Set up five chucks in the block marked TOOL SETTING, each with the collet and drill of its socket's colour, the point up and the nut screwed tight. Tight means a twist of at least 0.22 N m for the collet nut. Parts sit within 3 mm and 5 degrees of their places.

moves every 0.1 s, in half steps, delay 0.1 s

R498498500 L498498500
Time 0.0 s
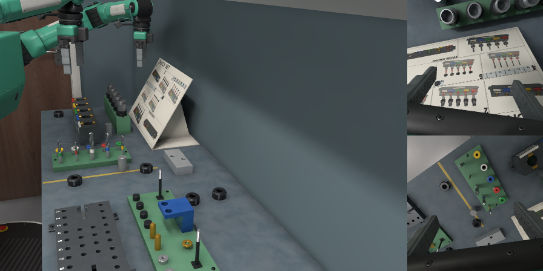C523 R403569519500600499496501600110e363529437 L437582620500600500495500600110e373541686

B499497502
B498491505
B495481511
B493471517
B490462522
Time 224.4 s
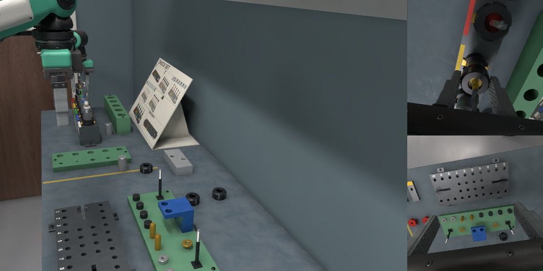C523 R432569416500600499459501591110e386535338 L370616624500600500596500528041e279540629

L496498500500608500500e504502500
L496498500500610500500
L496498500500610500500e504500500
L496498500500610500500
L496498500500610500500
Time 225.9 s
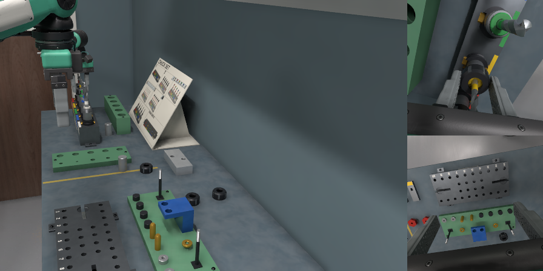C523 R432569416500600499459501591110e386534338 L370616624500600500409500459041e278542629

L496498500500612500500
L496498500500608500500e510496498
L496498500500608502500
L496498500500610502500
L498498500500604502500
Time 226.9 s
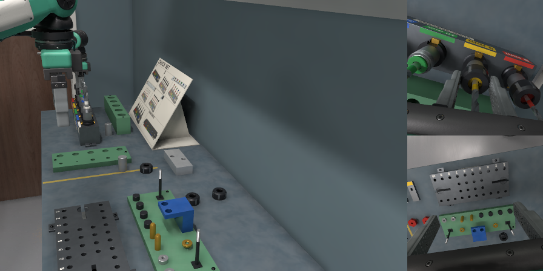C523 R432569416500600499459501591110e386535338 L370616624500600500451500587041e278543629

L496498500500516500500e504494500
L498498500500512500500
L498498502500510500500
L498498500502510500500
L498498500502510500500
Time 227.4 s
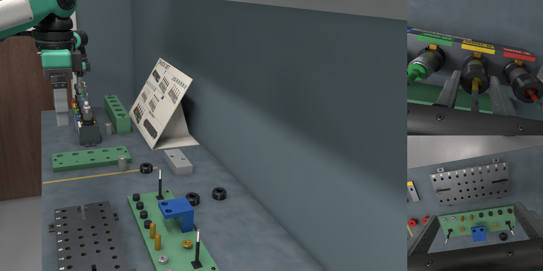C523 R432569416500600499459501591110e386534338 L370616624500600500461500592041e278542629

L496498500500510500500
L496498500500510500500
L498498500500510500500
L498498500500510500500
L498498500500510500500
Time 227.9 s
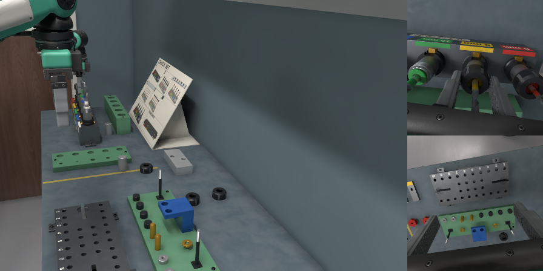C523 R432569416500600499459501591110e386534338 L370616624500600500469500595041e278542629

L498498500500510500500
L498498500500516500500
L496498500500524500500
L496498500500518500500
hold
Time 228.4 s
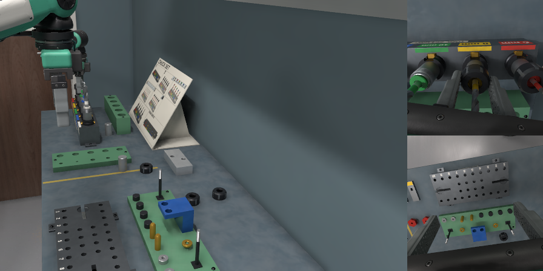C523 R432569416500600499459501591110e386534338 L370616624500600500481500598040e278543629

L498498500500498500500
hold
hold
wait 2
L498498500500500500520
hold
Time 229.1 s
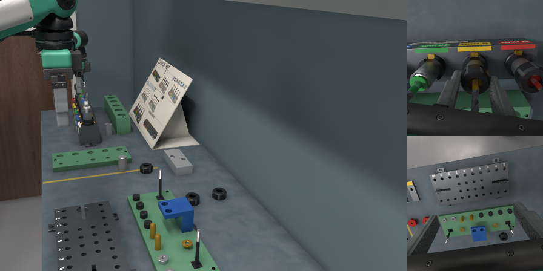C523 R432569416500600499459501591110e386534338 L370616624499600500481500598046e278543629

hold
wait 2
L498496498
L498490498
L498478498
L496456500500492500500
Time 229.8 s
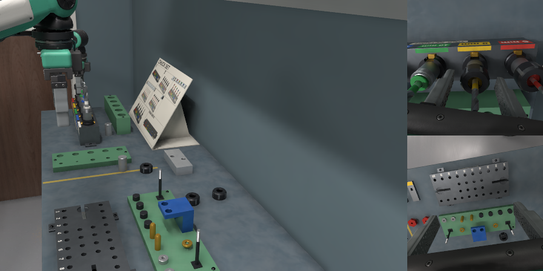C523 R432569416500600499459501591110e386534338 L370616624499600500481500598060e278543629

L496428500500476500500
L500410500500466500500
L510410498500462500500
L530430498500460500500e534472494
L558460498502462500500e562472490
